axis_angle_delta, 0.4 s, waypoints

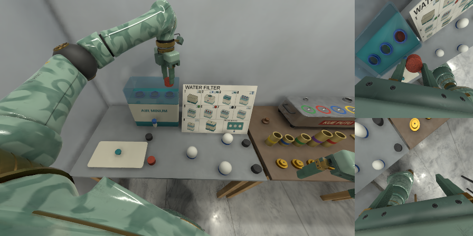R 385 -318 270, 0 0 -100, 0 -100 0, 110. L 566 267 361, 1 -2 -100, -47 -88 1, 40. Base. Head 24 48. Camera 136 32 639, 61 27 -74, 41 -91 0

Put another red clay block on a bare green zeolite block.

right position: 0.0 0.0 0.0; rotation: -0.97 -0.01 0.22 0.1
left position: 2.9 10.1 -3.2; rotation: 0.89 -0.42 0.18 0.3; gripper: 3.1
base: 0.0 0.0 0.0
